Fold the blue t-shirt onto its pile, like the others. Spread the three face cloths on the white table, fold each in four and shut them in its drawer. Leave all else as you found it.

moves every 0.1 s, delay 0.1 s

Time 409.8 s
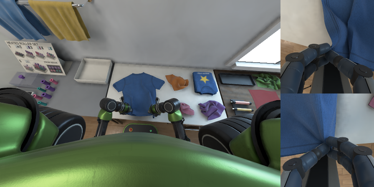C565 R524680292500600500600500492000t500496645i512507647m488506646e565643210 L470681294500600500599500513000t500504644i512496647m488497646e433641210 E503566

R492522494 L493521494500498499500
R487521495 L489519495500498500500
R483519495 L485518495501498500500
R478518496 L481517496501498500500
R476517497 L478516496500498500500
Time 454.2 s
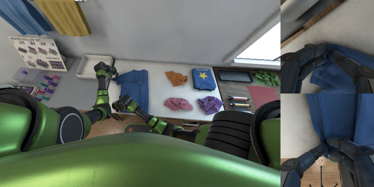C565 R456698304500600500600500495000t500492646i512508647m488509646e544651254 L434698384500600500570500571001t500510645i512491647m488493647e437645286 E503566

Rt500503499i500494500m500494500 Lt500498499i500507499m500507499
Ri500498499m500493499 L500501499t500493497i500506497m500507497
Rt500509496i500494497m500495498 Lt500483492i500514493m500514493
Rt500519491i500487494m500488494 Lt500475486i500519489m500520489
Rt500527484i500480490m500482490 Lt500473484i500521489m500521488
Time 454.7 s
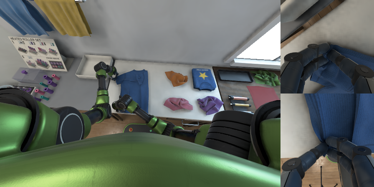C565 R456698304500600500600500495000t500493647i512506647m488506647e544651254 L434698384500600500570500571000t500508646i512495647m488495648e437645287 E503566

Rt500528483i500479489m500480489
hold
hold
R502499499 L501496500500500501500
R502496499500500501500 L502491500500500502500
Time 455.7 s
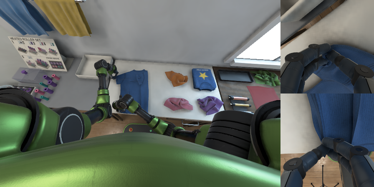C565 R457695303496600500600504495000t500496646i512500645m488506646e546651253 L435692385495600500570504571000t500507645i512497647m488496647e438645287 E503566

hold
hold
L501499499
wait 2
R501499499 L501497499
R501498499500499501500 L501495499
R501497499500499503500 L501492499
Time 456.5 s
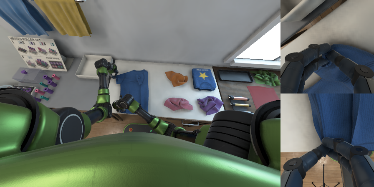C565 R457694303495600500600505495000t500496646i512500645m488506646e547651252 L435691385493600500570505571000t500507645i512497647m488496647e439645287 E503566

R501496499500500504500 L502489499
R502495499500500506500 L504486499500501500500
R503494499501500508500 L507484499
R505493499501500510500 L510482499500501500500
R507493499501500512500 L514481499
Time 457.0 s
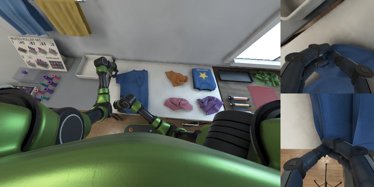C565 R457692303488599500599512495000t500496646i512500645m488506646e549652250 L436686385493600500571505571000t500507645i512497647m488496647e439645288 E503566

R508492499501500514500 L519480499500501500500
R509493499501500515500 L523481499
R509494498501500516500 L526482499500501500500
R510495498501500516500 L529484498500502500500
R511495499501500516500 L532486498
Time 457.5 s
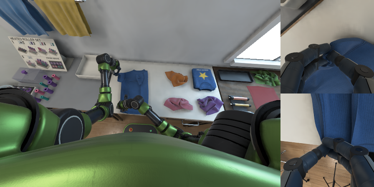C565 R460689303467594502594533496000t500496646i512500645m488506646e558652243 L445678385493600500572505570000t500507645i512497647m488496647e441644289 E503566

R512496499501500515500 L534489498
R512497499500500514500 L536491499500501500500
R512498498500500512500 L537494499500502501500
R512499498500500509500 L539497498500502503500
R512499498501500507500 L539500498500502506500
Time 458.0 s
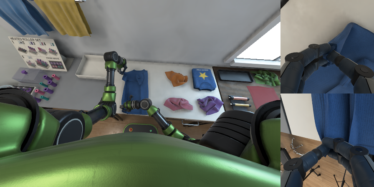C565 R464687303446584502584554496000t500496645i512500645m488507647e564650235 L460673385492600500573505568000t500507645i512497647m488496647e446644290 E503566

R512500498 L540502498500501508500
R511501498 L540504498501501509500
R511503498 L539507498501501510500
R511503499 L537510498501502511500
R510504499 L534512498501502512500
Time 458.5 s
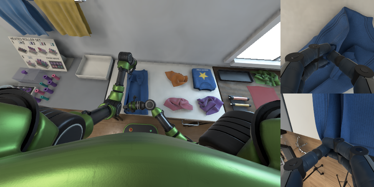C565 R469688302441581503581559496000t500497645i512500645m488507647e566649230 L478675384480598501573514566000t500507645i512497647m488496647e454643292 E503566

R509504498 L532514498501502512500
R508506498 L529516498500501512500
R507506499 L527518498500501512500
R506507499 L523519499500501512500
R505507499 L518520499501501511500
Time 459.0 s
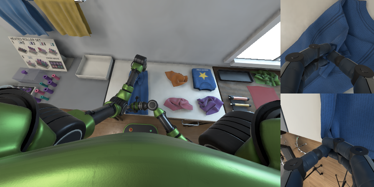C565 R473690302441581503581559496000t500497645i512500645m488507647e566649227 L491682384462592501571528565000t500507645i512497646m488496647e464640295 E503566

R504507499 L513519499501501509500
R502506499 L509517498501501506500
R501505499 L506514499500501504500
R500504499 L503512499500500504500
R500503499 L501509499
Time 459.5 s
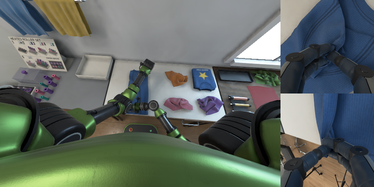C565 R475693302441581503581559496000t500497645i512500645m488507647e566649226 L497690384450586502567537564000t500507645i512497646m488496647e469637296 E503566

L501506499
R499501499 L500503499
hold
hold
L499500499500501501500
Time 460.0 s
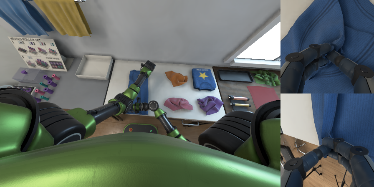C565 R475694302441581503581559496000t500497645i512500645m488507647e566649226 L498693383447585502566539564000t500507645i512497646m488496647e470636297 E503566

hold
L500499499
hold
hold
hold
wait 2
